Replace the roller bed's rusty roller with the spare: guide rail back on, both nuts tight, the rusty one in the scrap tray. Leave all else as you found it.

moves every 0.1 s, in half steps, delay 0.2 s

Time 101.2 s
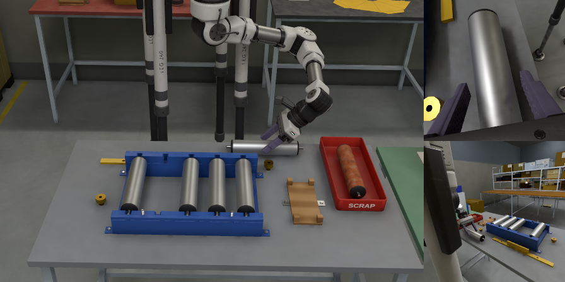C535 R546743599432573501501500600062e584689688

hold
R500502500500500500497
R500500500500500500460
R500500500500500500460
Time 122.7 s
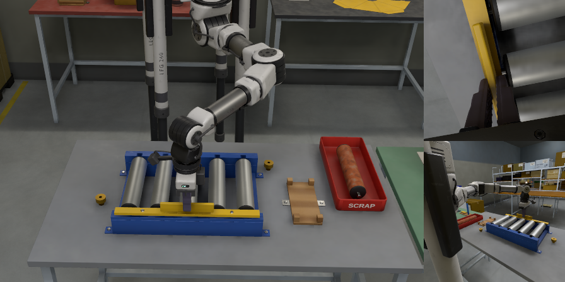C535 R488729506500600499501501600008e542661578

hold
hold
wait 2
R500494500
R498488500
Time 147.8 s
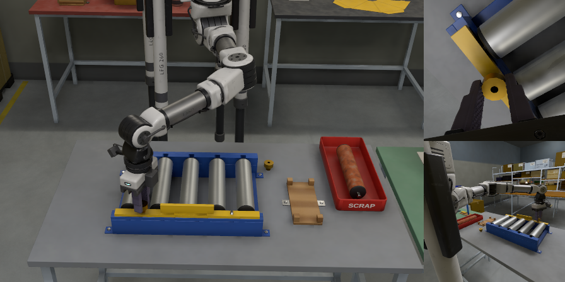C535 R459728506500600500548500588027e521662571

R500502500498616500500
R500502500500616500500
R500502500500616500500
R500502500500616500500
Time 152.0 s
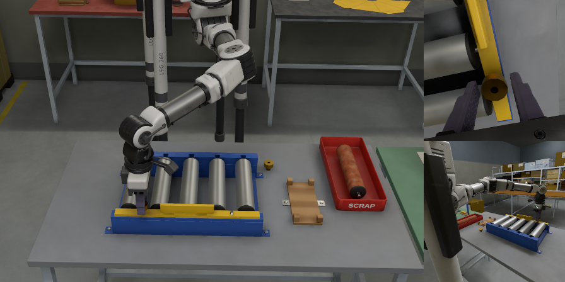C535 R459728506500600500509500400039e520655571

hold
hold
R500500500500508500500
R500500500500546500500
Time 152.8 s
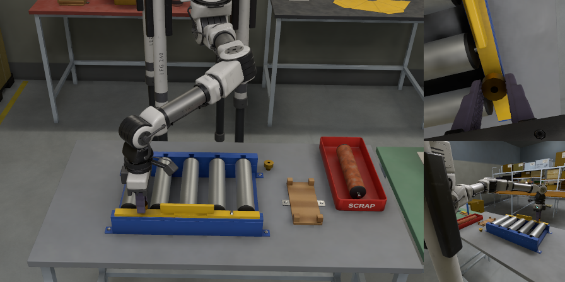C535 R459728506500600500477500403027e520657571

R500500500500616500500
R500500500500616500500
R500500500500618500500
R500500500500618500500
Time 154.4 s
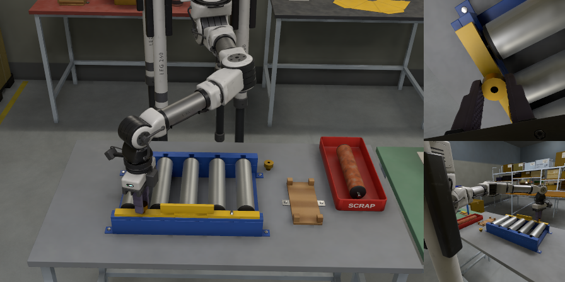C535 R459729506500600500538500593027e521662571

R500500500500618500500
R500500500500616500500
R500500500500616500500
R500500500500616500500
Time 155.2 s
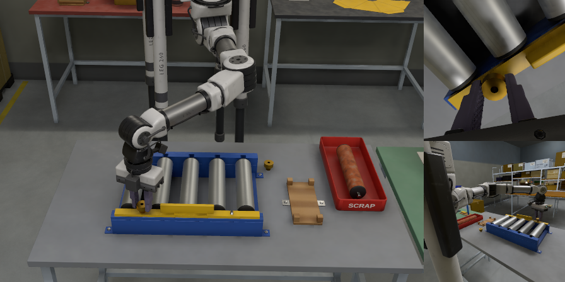C535 R459729506500600500588500452027e522663571

hold
R500500500
hold
hold
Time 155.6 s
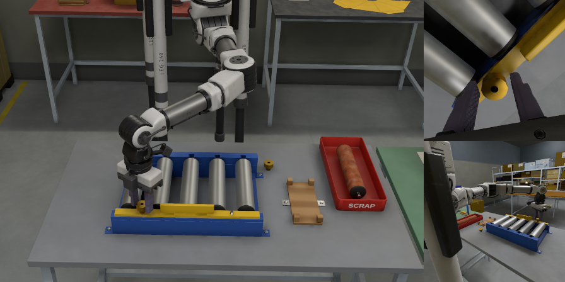C535 R459728506500600500582500442039e522663571

R500500500500452500500
R500500500500404500500
R500500500500384500500
R500500500500384500500
R502500500500382500500
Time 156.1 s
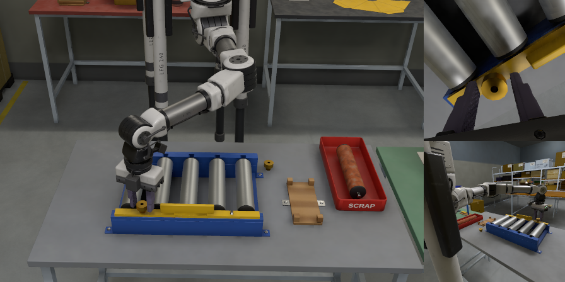C535 R459729506500600500599500483039e521663571

R502500500500382502500
R500500500500382502500
R500500500502382500500
R500500500502382500500
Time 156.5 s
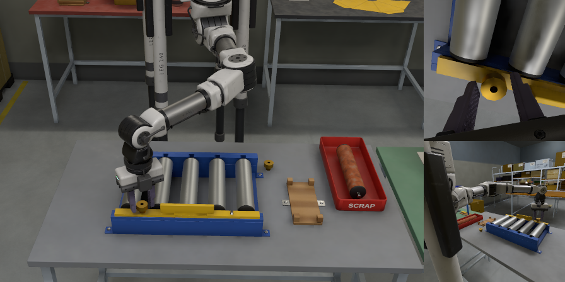C535 R459729506500600500584500555039e521662571

R500500500500382500500
R500500500500382500500
R500500502500382500500
R500500500500382500500
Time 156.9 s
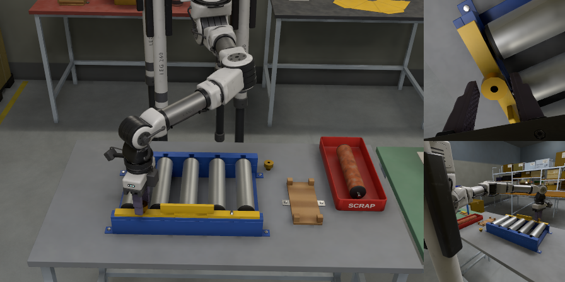C535 R459729506500600500513500599039e521661571

R500500500500382500500
R500500500498382500500
R500500500498382500500
R500500500500382500500e500502500
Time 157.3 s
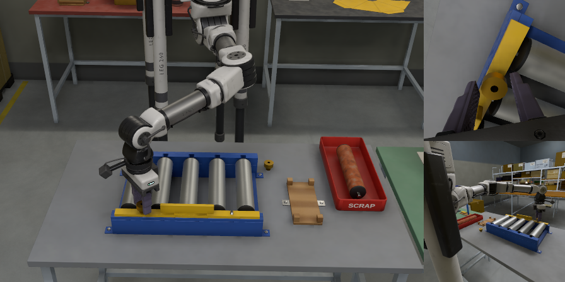C535 R459729506500600501433500574039e521660571

R500500500500382502500
R500500500500382502500
R500500500500382500500
R500500500502382500500
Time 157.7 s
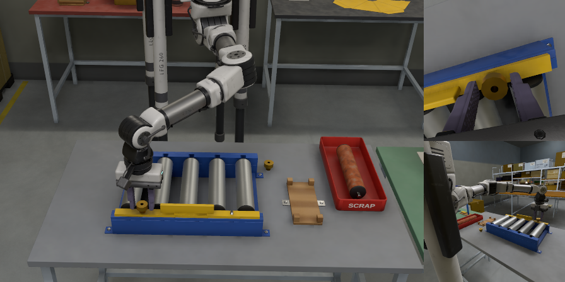C535 R459729506500600500400500497039e521660571

R500500500500390500461
R500500500500430500500
R500500500500474500500
R500500500500496500500
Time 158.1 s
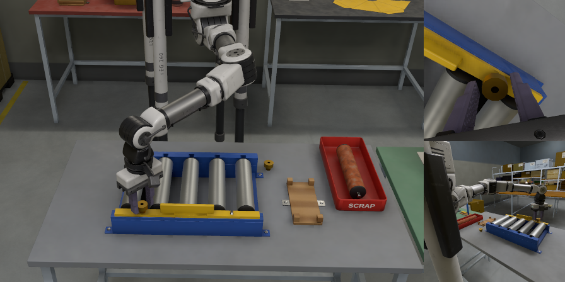C535 R459729506500600500435500424039e521658571

hold
hold
R500500500500508500500
R500500500500550500500
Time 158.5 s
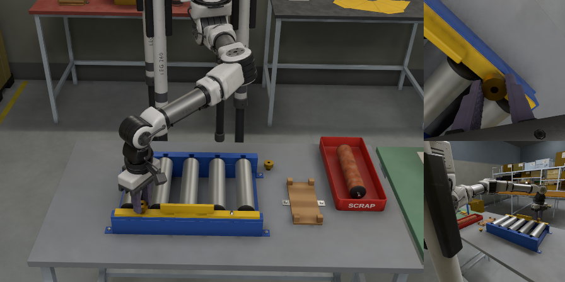C535 R459729506500600500445500417027e521658571

R500500500500596500500
R500500502500618500500
R500500502500622500500
R500500502500622500500
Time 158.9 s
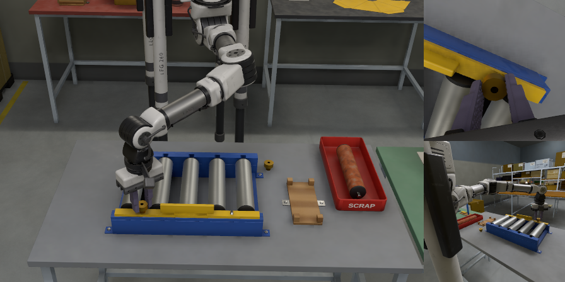C535 R459729506500600500414500450027e521659571

R502500502500624500500
R502500500500624500500
R502500500498622500500
R502500500498622500500
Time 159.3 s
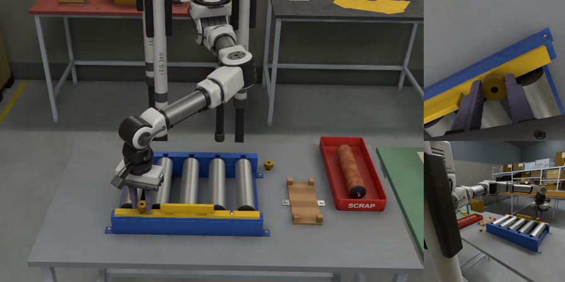C535 R459729506500600500407500536027e521660571

R502500500500624500500
R502500500500624500500
R502500500498622500500
R502500500498622500500
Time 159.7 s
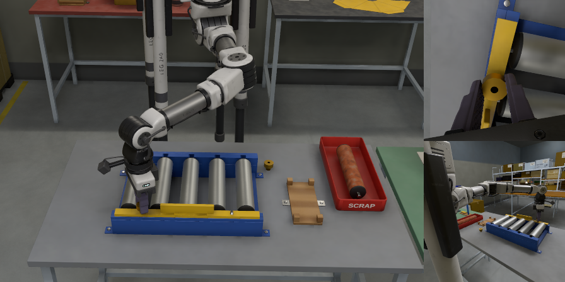C535 R459729506500600500470500596027e521661571

R502500500498620500500
R502500500498604500500
R502500500498584498500
R500500500500552498500
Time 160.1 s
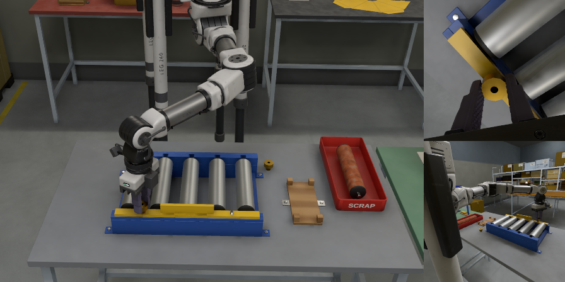C535 R459729506499600500553500585027e521662571

hold
R500500502
R500500502500504500500
hold
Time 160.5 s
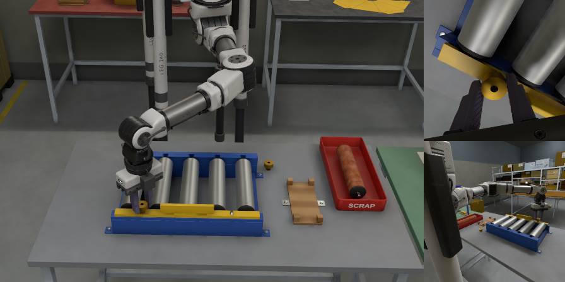C535 R459729506500600500575500566029e521663571

R500500502500502500513
hold
hold
hold
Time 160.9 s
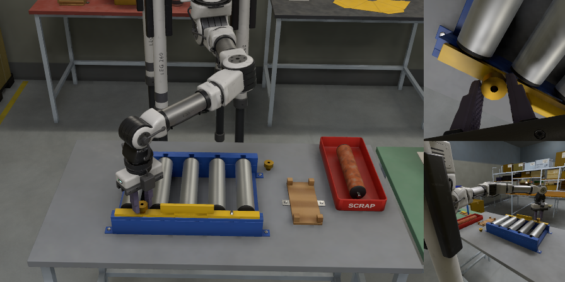C535 R459729506500600500575500566030e521663571

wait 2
R500494500
R502486500
R507476505500494500500
R518470513500484500500
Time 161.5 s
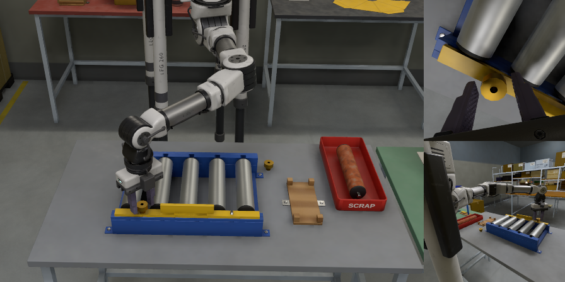C535 R459729506500600500576500565042e521662571

R537472529500464500500
R557478545500444500500
R575488558500426500500
R588496567500414500500
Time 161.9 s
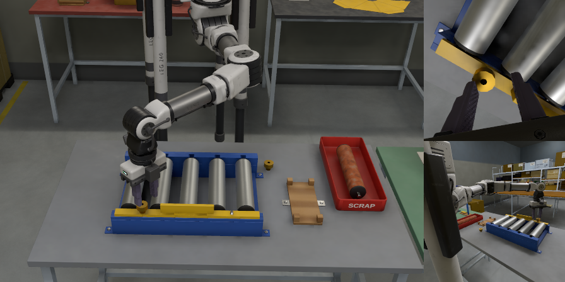C535 R463723509500600500567500575042e527659572

R593500572502410500500
R594502574502408500503
R594502574502406500500
R594500574500406500500
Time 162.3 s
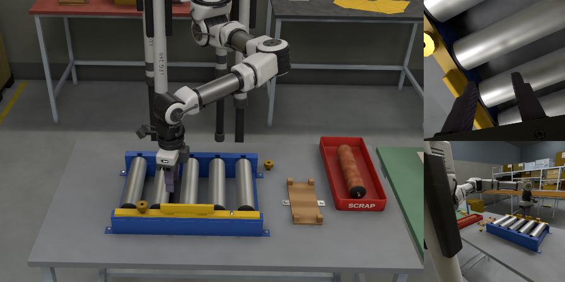C535 R480721523500600499514501599042e548655582

R594500574500408500500
R595502572502408500500e578486587
R595502572502408500500e569488590
R593500572502406500500
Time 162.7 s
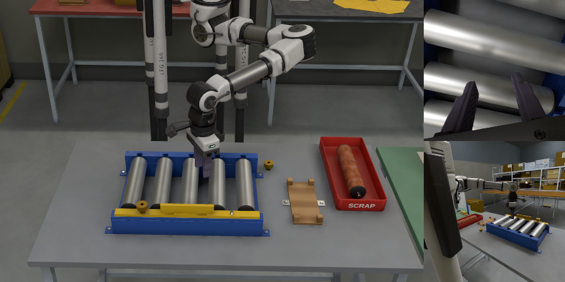C535 R500721538501600499448501586042e567650598

R592500573502406500500
R592500573500408500500
R593500572500408498500
R593500570502408498500
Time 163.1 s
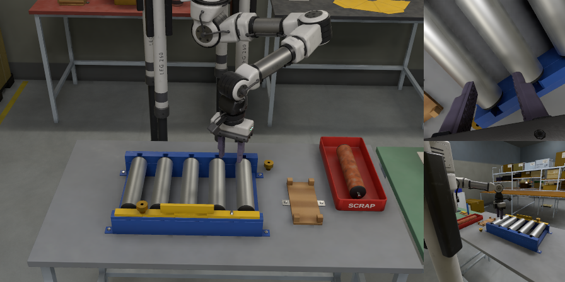C535 R520721554500600500406500534045e580647619

R588506567502408500500
R578512561500408500500
R561526547500408500500
R541538532502410500500e507510540
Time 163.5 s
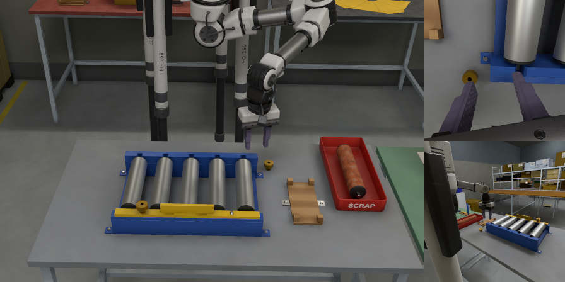C535 R539722569500600500406500467045e587642642

R522548516502418500500
R507548505500430498500
R502536500500450498500
R500522500500470500500
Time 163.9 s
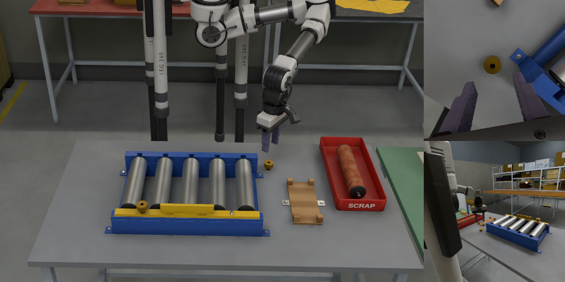C535 R549729576499600501445500417045e589643652

R500510500500486500500
hold
hold
R500504500
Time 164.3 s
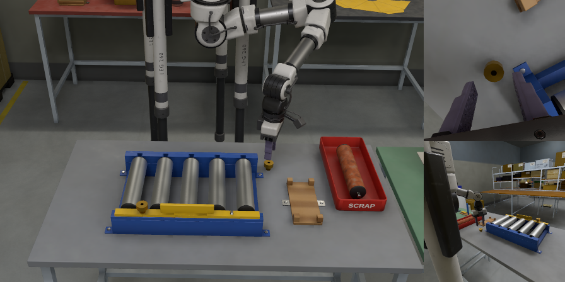C535 R549735577500600501468500405045e589645651

R500508500
R500516500
R500524500500502500497
R500532500
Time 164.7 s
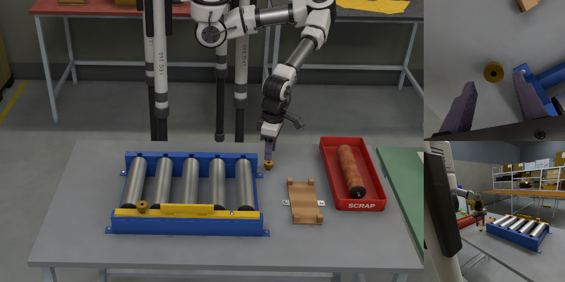C535 R549736577500600501468501405045e589645651

R500534500498504500500
R500532502
R498528502
R500520500500502500500
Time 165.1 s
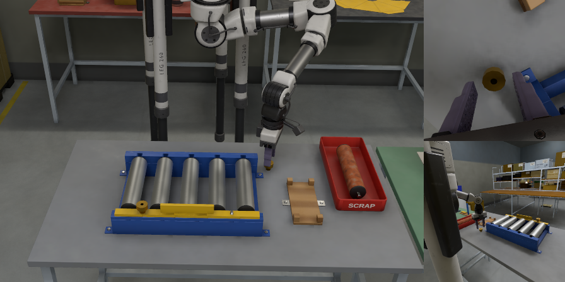C535 R549743577500600500466500406042e590650649

R500512500
hold
hold
R500500500500500500460
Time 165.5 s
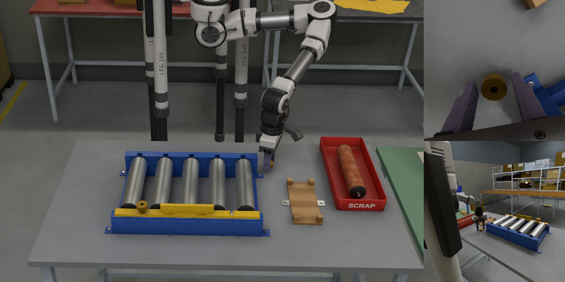C535 R549746577500600500465500406042e590652648

R500500500500500500460
R500500500500500500460
R500500500500500500464
hold
hold
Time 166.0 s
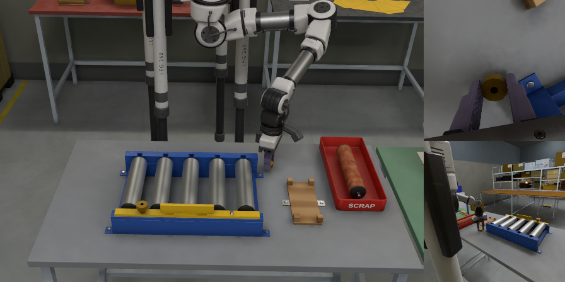C535 R549746577500600500465500406028e590652648

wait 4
R500490500
R500480500
R500462500500494500500
R500446500500490500500
R500430500500482500500
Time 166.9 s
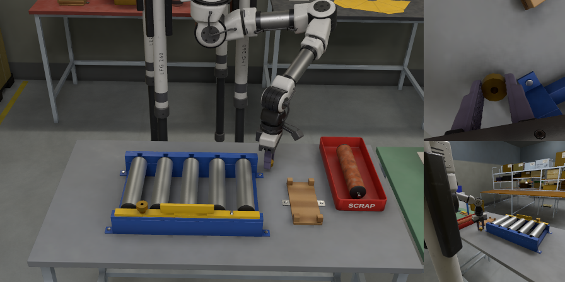C535 R549744577500600500466500406027e590649649

R500422498500476500500
R496422491500472500500
R491428480500470500500
R483444458500468500500
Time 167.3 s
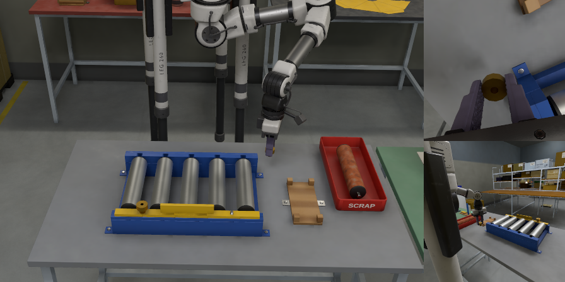C535 R549731577500600500477500403027e589642652

R472462438500466500500
R464482420500466500500
R459494409500468500500
R456500403500468500500
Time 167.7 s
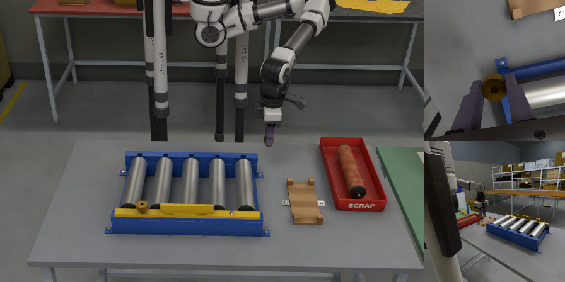C535 R545718569500600500500500400027e586636646

R456500403500468500500
R456500403498468500500
R456500403498468500500
R457500401498468500500
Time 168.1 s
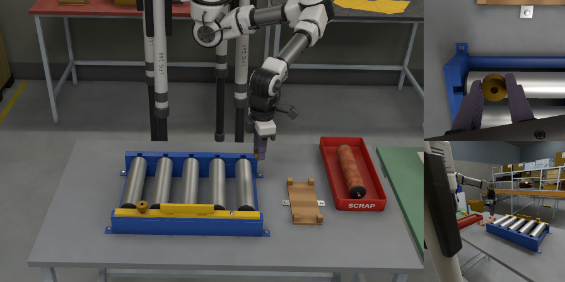C535 R537718549500600501524501403027e580636624

R456500403498468500500
R456498403498468500500
R458498405498468500500
R463500414498472500500
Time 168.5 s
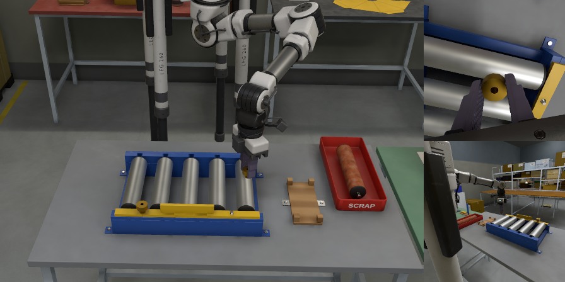C535 R527718528500600500547500412027e569639605

R468500427498476500500
R479500449498484500500
R487500469500490500500
R495500485
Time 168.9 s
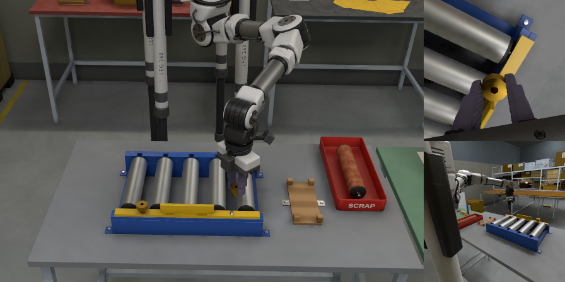C535 R519718510500600500564500423027e556643591

hold
R500498500498500500500
hold
hold
